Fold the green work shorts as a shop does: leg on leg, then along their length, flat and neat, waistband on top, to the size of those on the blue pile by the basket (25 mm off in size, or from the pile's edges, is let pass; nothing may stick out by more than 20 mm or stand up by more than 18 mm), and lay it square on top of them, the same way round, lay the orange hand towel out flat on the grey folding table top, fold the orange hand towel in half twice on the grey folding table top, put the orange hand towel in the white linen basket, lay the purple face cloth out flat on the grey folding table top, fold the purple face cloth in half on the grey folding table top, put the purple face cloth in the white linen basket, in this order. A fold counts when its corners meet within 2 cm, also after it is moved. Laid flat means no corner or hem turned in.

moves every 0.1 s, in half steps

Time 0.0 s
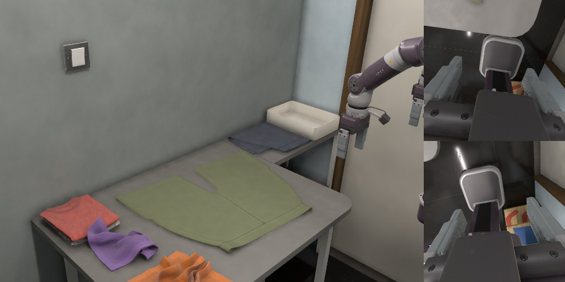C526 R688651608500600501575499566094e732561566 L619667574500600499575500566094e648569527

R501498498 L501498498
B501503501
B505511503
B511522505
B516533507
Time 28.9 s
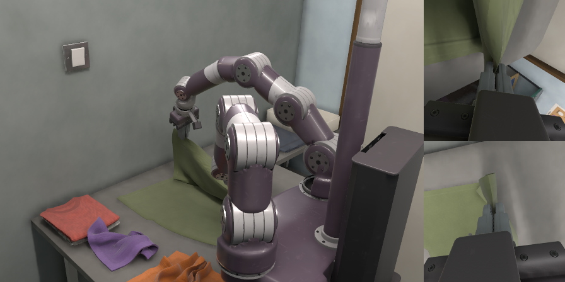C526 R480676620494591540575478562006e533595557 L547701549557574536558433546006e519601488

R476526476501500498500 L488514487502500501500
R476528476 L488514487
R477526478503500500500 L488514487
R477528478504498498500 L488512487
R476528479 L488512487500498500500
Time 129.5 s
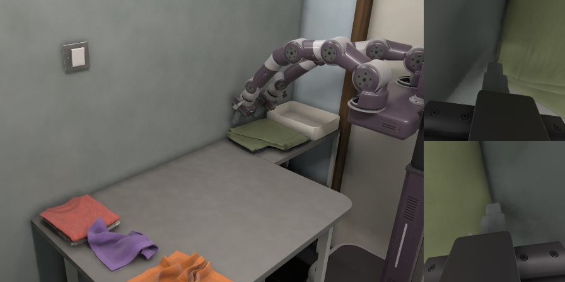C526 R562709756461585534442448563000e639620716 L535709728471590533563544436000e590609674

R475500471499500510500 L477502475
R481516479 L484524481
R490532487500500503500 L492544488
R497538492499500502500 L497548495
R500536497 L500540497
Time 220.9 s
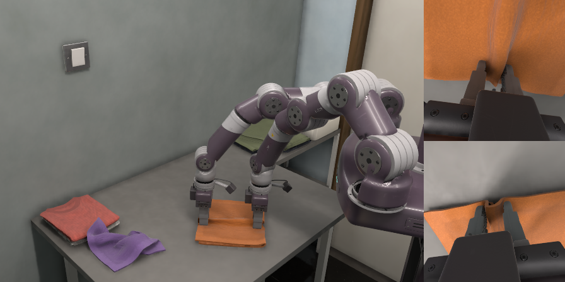C526 R501724557500600500508500600028e549618558 L546726553500600500507500600027e568611519

hold
R501504498500500500494 L501504498500500500496
hold
hold
R503504500
R503504500500500500496 L501504498501500498494
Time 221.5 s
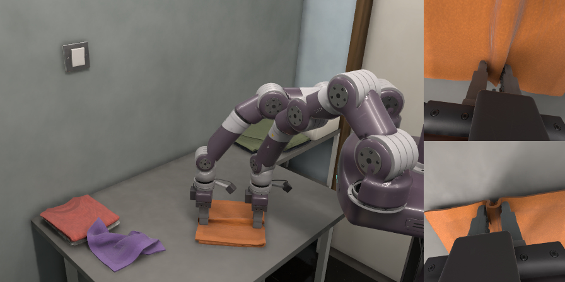C526 R501724557500600500507500600022e549617557 L546726553500600500507500600023e568611520

hold
L503504500500500500500
hold
R501504498500500500494 L501504498500500500495
hold
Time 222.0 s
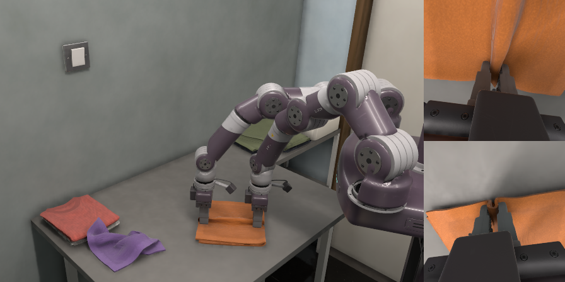C526 R501724557500600500507500600014e549618557 L546726553500600500507500600015e567611519

hold
hold
R503504500500500500495 L501504498500500500494
hold
hold
hold
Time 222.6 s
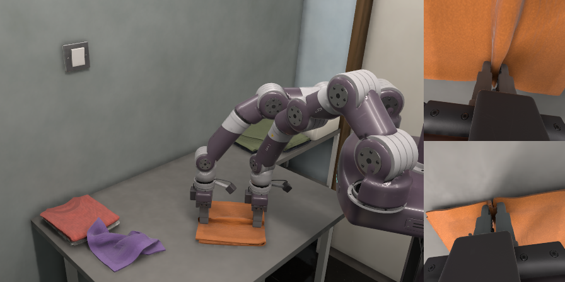C526 R501724557500600500507500600010e549618557 L545726553500600500507500600013e567611519

R501506498500500500497 L503504500500500500494
R501504498500500500497
L504504498500500500494
L503504497500500500494
L503504497498500499495
hold
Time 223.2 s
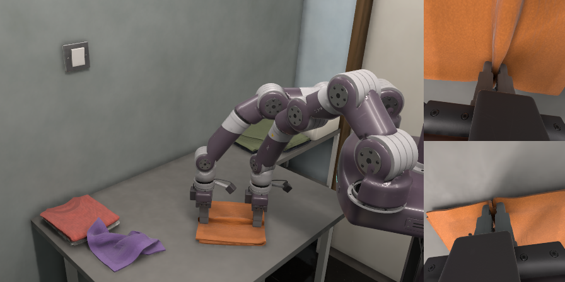C526 R501724557500600500507500600009e549618557 L545726553500600500507500600010e568611519

hold
hold
hold
hold
hold
hold
hold
hold
hold
hold
R501506498
hold
R501504498
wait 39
R503494500 L504496498
R503486500 L503488500
R501472498 L501474498
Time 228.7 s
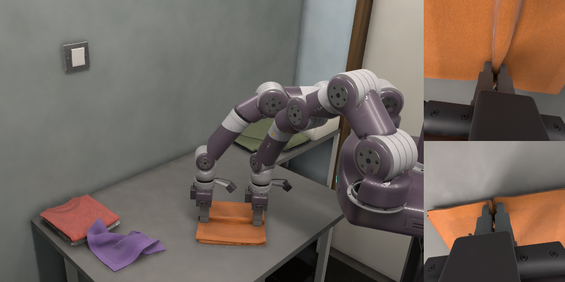C526 R501723557500600500507500600009e549616557 L545725553500600500507500600010e568610519

R503460497 L503462497
R503452497499500502500 L503454497500500500500
R503450500 L503450497
R502446501500502500500 L501446498
R502444501500502500500 L501446498
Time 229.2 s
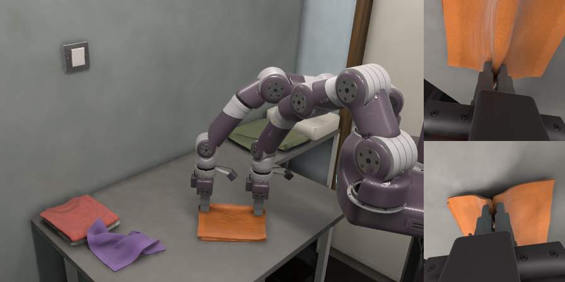C526 R501711557500600500508500600009e550604558 L545713553500600501507499600010e569600517

R502442501500502500500 L501444496498502499500
R502442501498504499500 L501442496497504500500
R503444503498504499500 L501444496497504500500
R502450504497506500500 L501450496497506500500
R502460504497508500500 L500462494496508499500
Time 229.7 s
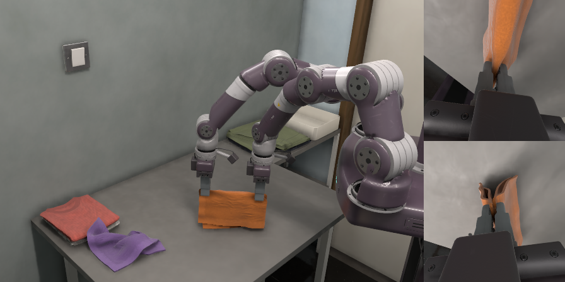C526 R501697558499600498511502599009e553592559 L545698552500600500511500599010e571589513

R499470507497508500500 L498472496496508499500
R500478513497512500500 L495478496496510502500
R499482520497514500500 L493480496496514502500
R498484524496518502500 L491482498494518500500
R496484529496520502500 L487484500493520502500
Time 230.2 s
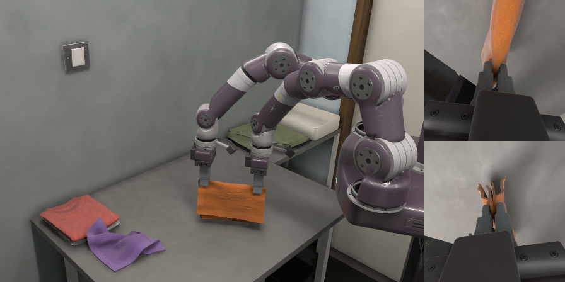C526 R500691562498600495522505597008e554588562 L543692551499600496522504597010e571585513

R495484533496522502500 L486486498493522502500
R495486533495524503500 L483488498495524503500
R497488534495526503500 L483490498495524503500
R498490533496524502500 L484490497495524503500
R498494530496524502500 L483492498495524503500
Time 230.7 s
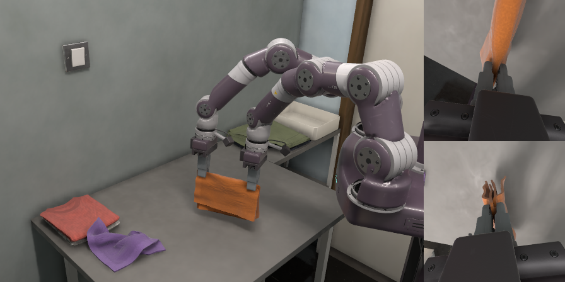C526 R499688572495599491543510590008e555587569 L539689551496600491542510590010e570585514

R499496528496524502500 L483496498495524503500
R502496525497522503500 L484498497496522502500
R504496522497520503500 L484498497497520503500
R504498520497520503500 L486498498497520503500
R504498520497520503500 L486498498497520503500
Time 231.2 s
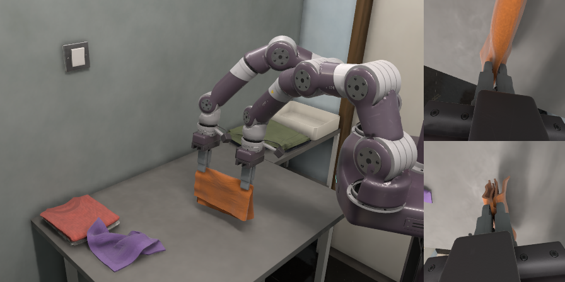C526 R499687579491599489559514579008e557586574 L534689551492599489559513580009e569586514

R504498520499522502500 L484498497497520503500
R504498520499522502500 L484498497497522503500
R506498518499520504500 L484498497497522503500
R507498519499520504500e505494507 L484498497497520503500e497510497
R507498519499520502500 L483498498499520504500
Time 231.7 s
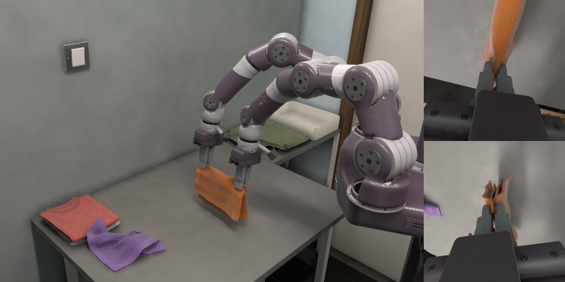C526 R500687584486598489573517566008e558584577 L529689551488599489572516567009e567587514

R508496518499520502500 L483498498499522504500
R507496517499522502500 L483498498497522503500
R507498517499522502500 L481498497497522503500
R510500516499522502500 L481498497497522503500
R510498516500520503500 L483498498499520502500
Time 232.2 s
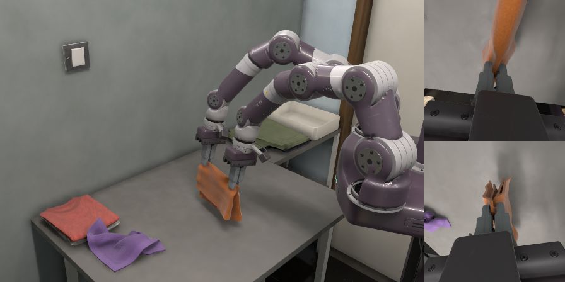C526 R502688589483598491584519551008e559583580 L524689551484598490584519551009e566588514

R511496515500518503500 L483498498499520502500
R509496511499518502500 L484498497500518503500
R508498507499514502500 L489498498500514503500
R506498505500510503500 L493498499499510502500
L497496497499506502500
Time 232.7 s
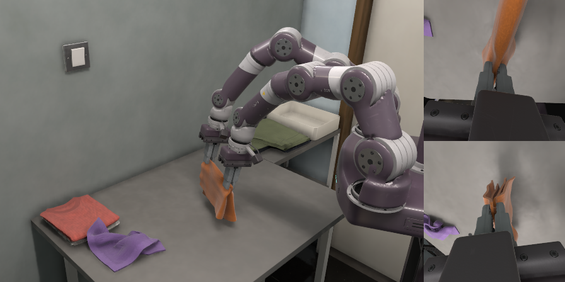C526 R503687592480598492590521538008e561581581 L520689551481598492590520539009e565588514

R503498500500502500500
hold
hold
hold
hold
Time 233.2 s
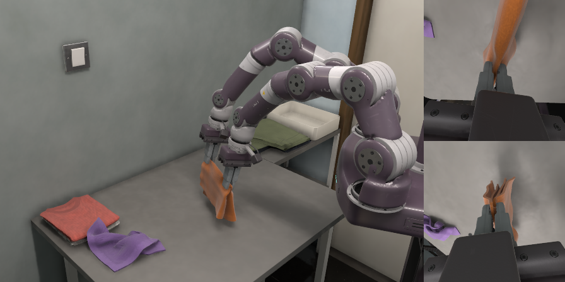C526 R504687593480598492590521538008e561581581 L520689551481598492590521539009e565588513

hold
hold
hold
hold
hold
